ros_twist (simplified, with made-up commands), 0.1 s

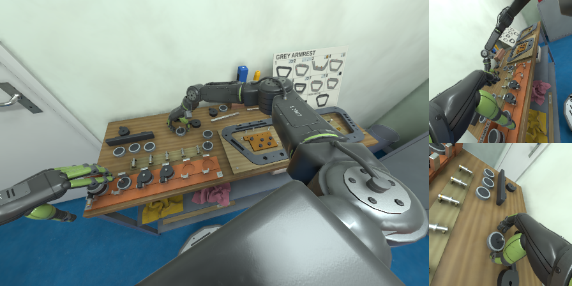R 601 -137 28, -3 -1 -100, 58 81 -2, 57, tips 15 11 124, 24 83 126, 7 83 125, -10 40 66, -22 39 60. L 335 171 196, 10 -29 -95, -33 89 -31, 96, tips 15 12 123, 21 -106 124, 4 -106 125, -13 -107 122, -28 -104 102. Base. Head -30 52. Camera 87 -36 553, 53 -31 -79, -50 -87 0

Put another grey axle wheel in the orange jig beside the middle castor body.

right_twist: {linear: {x: -0.002, y: -0.001, z: -0.023}, angular: {x: 0.00, y: 0.00, z: 0.00}}
right_gripper: {position: 0.057}
right_thumb: {thumb_x: 0.000, thumb_y: 0.000, thumb_z: 0.000}
right_index: {index_x: 0.000, index_y: 0.000, index_z: 0.000}
right_middle: {middle_x: 0.000, middle_y: 0.000, middle_z: 0.000}
right_ring: {ring_x: 0.000, ring_y: 0.000, ring_z: 0.000}
right_little: {little_x: 0.000, little_y: 0.000, little_z: 0.000}
left_twist: {linear: {x: 0.000, y: 0.000, z: 0.000}, angular: {x: 0.00, y: 0.00, z: 0.00}}
left_gripper: {position: 0.096}
left_thumb: {thumb_x: 0.000, thumb_y: 0.000, thumb_z: 0.000}
left_index: {index_x: 0.000, index_y: 0.000, index_z: 0.000}
left_middle: {middle_x: 0.000, middle_y: 0.000, middle_z: 0.000}
left_ring: {ring_x: 0.000, ring_y: 0.000, ring_z: 0.000}
left_little: {little_x: 0.000, little_y: 0.000, little_z: 0.000}
cmd_vel: {linear: {x: 0.000, y: 0.000}, angular: {z: 0.00}}
head: {pan: 0.00, tilt: 0.00}
